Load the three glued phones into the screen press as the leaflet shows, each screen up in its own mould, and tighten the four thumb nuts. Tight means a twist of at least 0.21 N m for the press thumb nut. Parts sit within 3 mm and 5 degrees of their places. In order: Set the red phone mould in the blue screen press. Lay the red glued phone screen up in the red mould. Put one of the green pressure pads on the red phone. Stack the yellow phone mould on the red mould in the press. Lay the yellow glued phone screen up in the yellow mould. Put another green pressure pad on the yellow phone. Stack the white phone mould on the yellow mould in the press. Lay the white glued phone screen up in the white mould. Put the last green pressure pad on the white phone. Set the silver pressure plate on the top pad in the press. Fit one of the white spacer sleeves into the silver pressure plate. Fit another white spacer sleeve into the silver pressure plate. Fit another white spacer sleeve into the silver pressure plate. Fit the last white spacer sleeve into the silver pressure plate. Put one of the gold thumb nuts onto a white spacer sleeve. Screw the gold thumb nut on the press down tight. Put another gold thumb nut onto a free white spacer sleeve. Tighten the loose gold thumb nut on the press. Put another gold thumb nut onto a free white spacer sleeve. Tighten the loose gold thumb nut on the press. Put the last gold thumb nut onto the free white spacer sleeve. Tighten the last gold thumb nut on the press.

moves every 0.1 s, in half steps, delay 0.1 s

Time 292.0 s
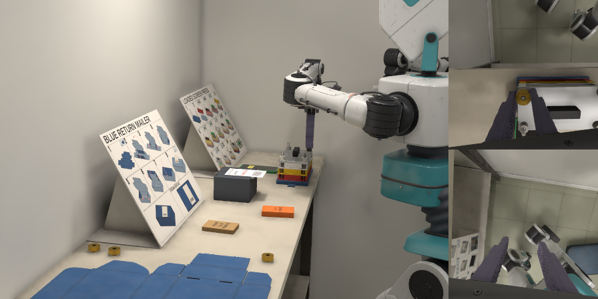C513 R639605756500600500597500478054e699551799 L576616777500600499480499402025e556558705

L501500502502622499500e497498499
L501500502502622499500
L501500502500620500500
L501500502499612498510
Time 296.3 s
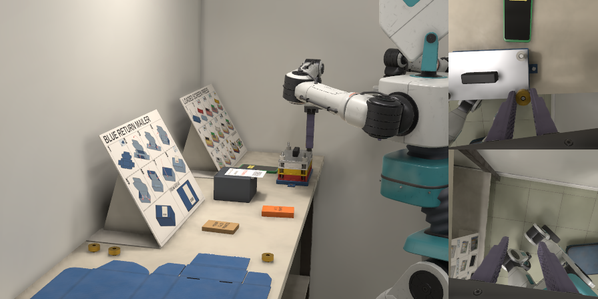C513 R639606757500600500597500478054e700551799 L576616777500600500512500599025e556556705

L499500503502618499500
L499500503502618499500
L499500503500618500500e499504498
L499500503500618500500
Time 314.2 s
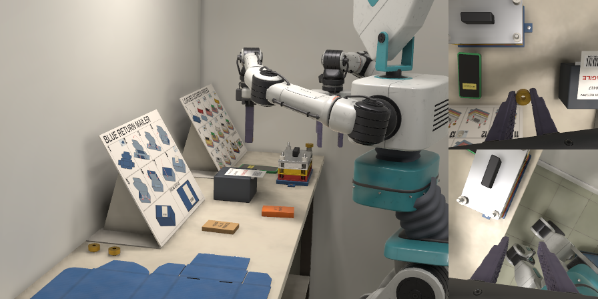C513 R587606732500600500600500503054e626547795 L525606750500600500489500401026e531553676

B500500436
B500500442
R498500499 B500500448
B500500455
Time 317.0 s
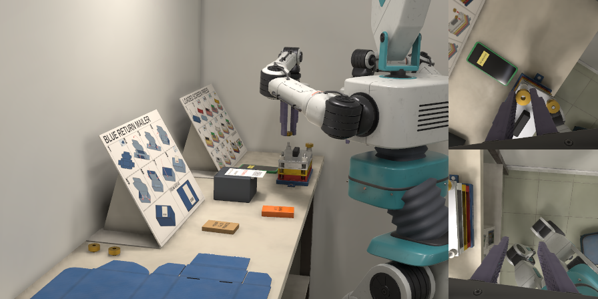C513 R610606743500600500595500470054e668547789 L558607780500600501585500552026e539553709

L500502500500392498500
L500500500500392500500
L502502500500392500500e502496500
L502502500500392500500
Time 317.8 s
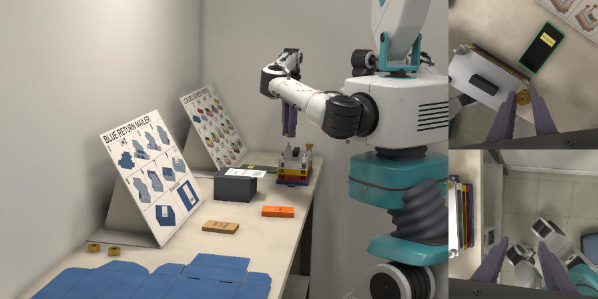C513 R610606743500600500595500470054e668547789 L558608781500600500446500584026e539553709

L500504500500472500500
L500512500
L500512500
hold
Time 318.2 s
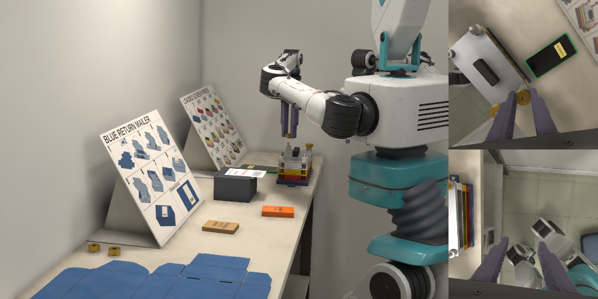C513 R610606743500600500595500470054e668547789 L558609781500600500427500568026e539553709

hold
hold
L500502502
L498504502
L500510500
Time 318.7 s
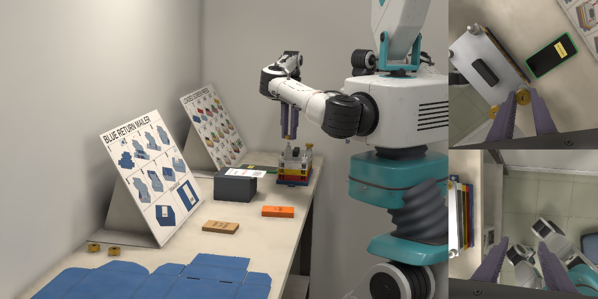C513 R610606743500600500595500470054e668547789 L558610781500600500427500568026e539553709

L500514500
L500518500
L500518500
L500514500
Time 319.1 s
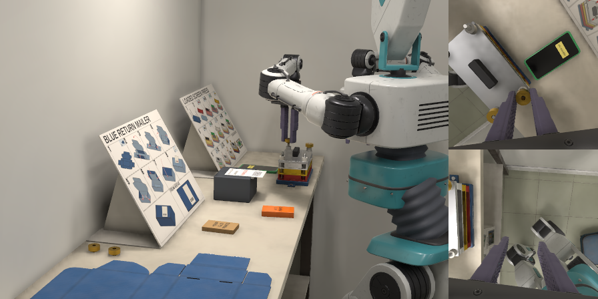C513 R610606743500600500595500470054e668547789 L558614781500600500427500568026e538555709

L500508500
L500504500
hold
hold
L500502502500548500490
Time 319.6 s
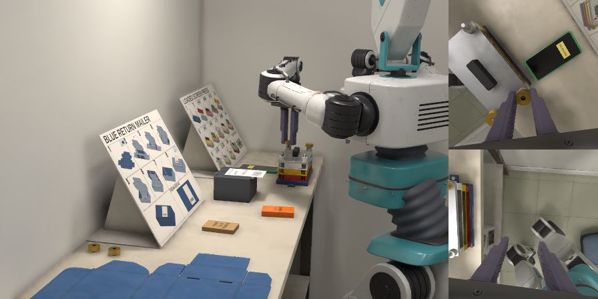C513 R610606743500600500595500470054e668547789 L558615781500600500427500568026e538556709

L500504502502596500500
L500504502502614500500e496500497
L500504502500614500500
L500504502500616502500
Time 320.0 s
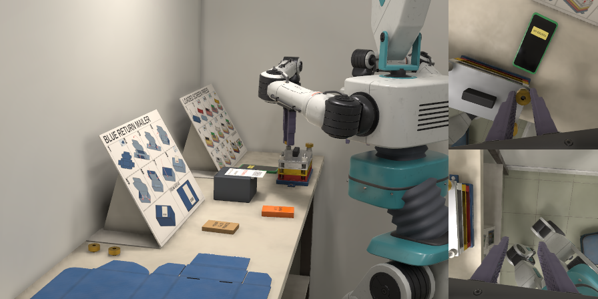C513 R610606743500600500595500470054e668547789 L558615781500600500484500599025e538556709

L500504502502616500500
L500504502500616500500e500502500
L500504502500616500500
L500502502502616500500
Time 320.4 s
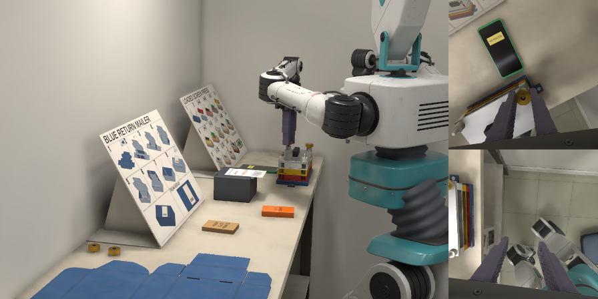C513 R610605743500600500595500470054e668547789 L558615781500600500556500583025e538557709

L500502502502616500500e498500500
L500502502500618500500
L500502502500618500500
L500502502502616500500
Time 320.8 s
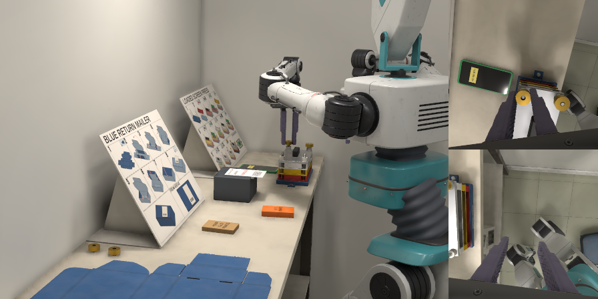C513 R610606743500600500595500470054e668547789 L558615781500600500600500500025e538557709

L500502502502614500500e498498500
L500502502500614500500
L500502502502616500500
L500502502502616500500
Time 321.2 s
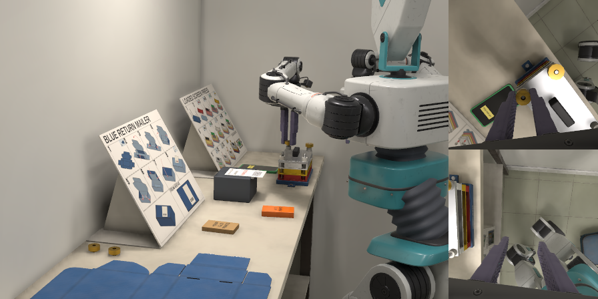C513 R610606743500600500595500470054e668547789 L558615781500600500565500424025e538557709

L500502502500616500500e500498498
L500502502502616500500
L500502502502616500500
L500502502502616500500
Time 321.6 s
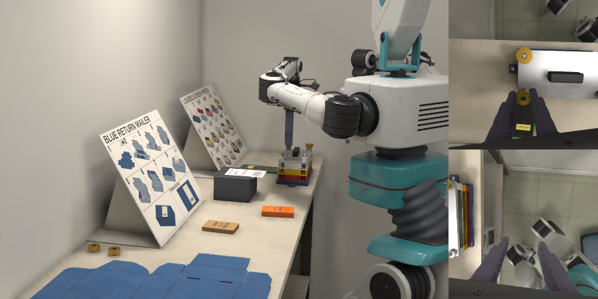C513 R610606743500600500595500470054e668547789 L558615781500600500484500401025e538558709

L500502502502614500500e498498500
L500502502500614500500
L500502502502616500500
L500502500502616500500
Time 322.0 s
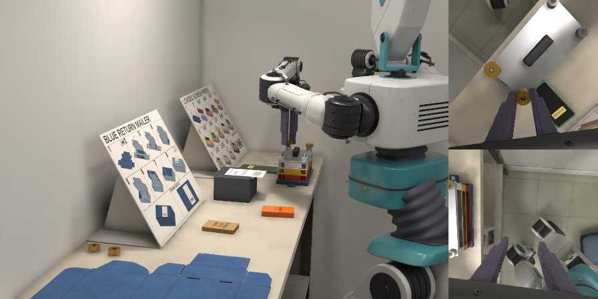C513 R610606743500600500595500470054e668547789 L558615781500600500415500447025e538558709

L500504500500608500510e498496498
L500504500500568500500
hold
L500502502500504500500
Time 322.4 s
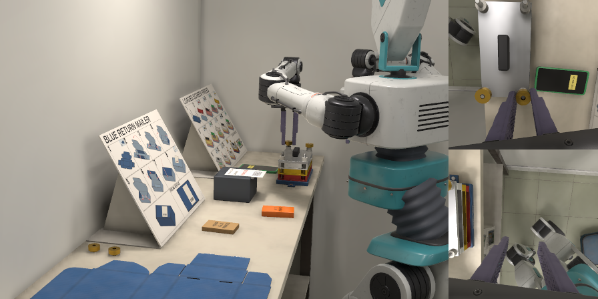C513 R610606743500600500595500470054e668547789 L558615781500600500400500507025e538558709

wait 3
L500500500
hold
hold
L500500500500452500500
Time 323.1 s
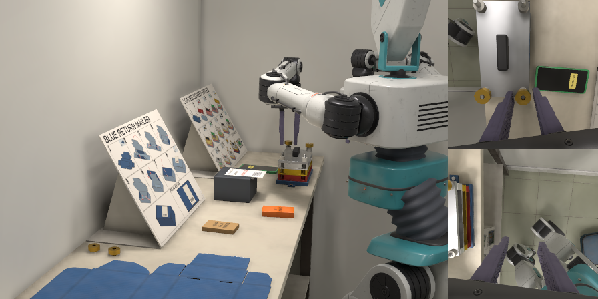C513 R610606743500600500595500470054e668547789 L558616781500600500400500508035e538558709

L500500500500406500500
L500500498500388500500
L500500498500388500500
L500500500500388500500e500496500
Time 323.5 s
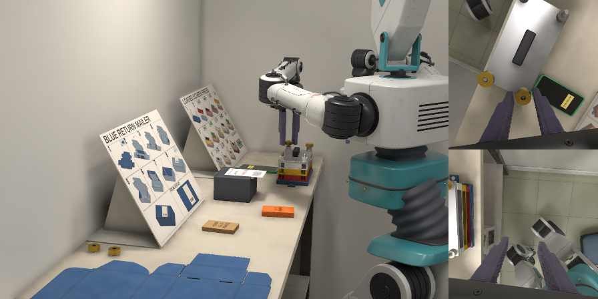C513 R610606743500600500595500470054e668547789 L558615781500600500411500454035e538558709

L500500500500388500500
L500500500500386500500
L500502500500386500500e500496498
L500500500500388500500
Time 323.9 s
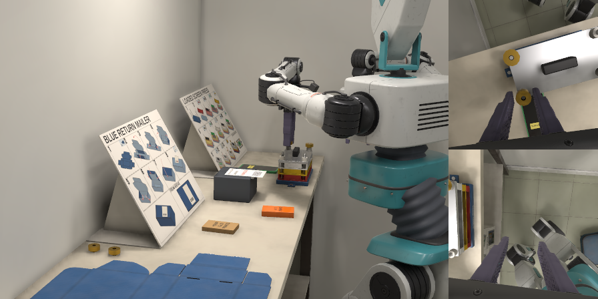C513 R610606743500600500595500470054e668547789 L558615781500600500475500403035e538558709

L500498500500388500500
L500500500500388498500
L500502500500388498500e500496502
L500500500500386500500
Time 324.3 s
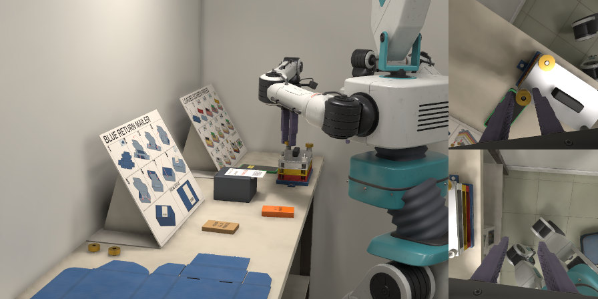C513 R610606743500600500595500470054e668547789 L558615781500600501556500417035e538558709

L500498500500386500500
L500500500500388500500
L500500500500388500500e502496500
L502500500500388498500
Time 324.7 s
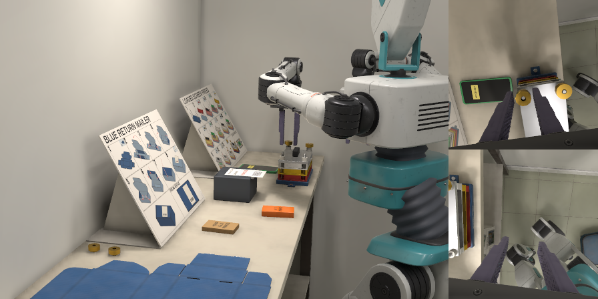C513 R610606743500600500595500470054e668547789 L558615781500600501599500487035e538558709

L500500500500386498500
L498500500500386500500e502496502
L500500500500388500500
L502500500500388498500
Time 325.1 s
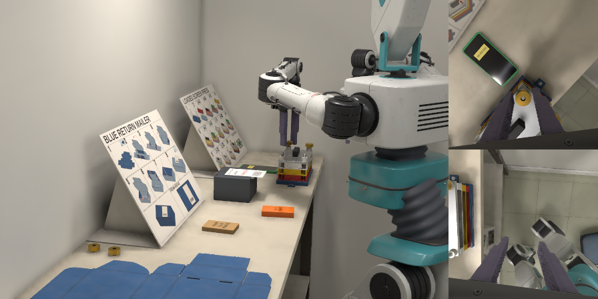C513 R610606743500600500595500470054e668547789 L558616781500600500575500566035e538557709

L500502498500388498500e498498500
L498500500500388500500
L500498500500386500500
L500500500500386498500e500498502
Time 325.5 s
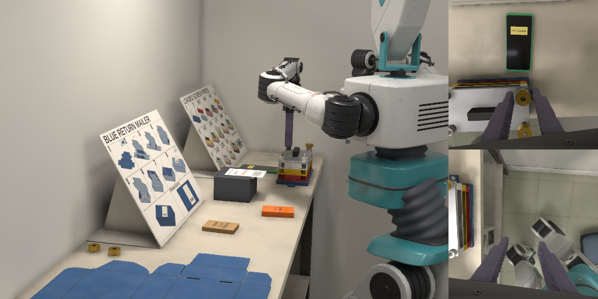C513 R610606743500600500595500470054e668547789 L558616781500600500512500599035e538557709

L500502500500396498481
L500500500500434500500
hold
hold
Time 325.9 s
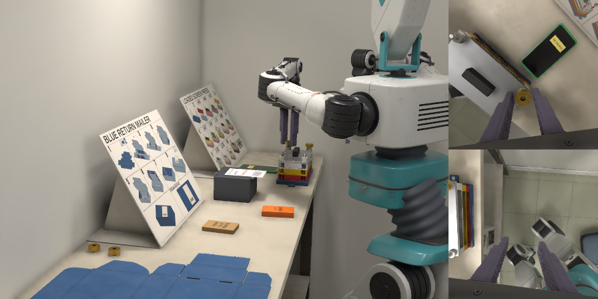C513 R610606743500600500595500470054e668547789 L558616781500600500436500577035e538557709

L500500500500500500500
hold
hold
hold
L500500500500550500500
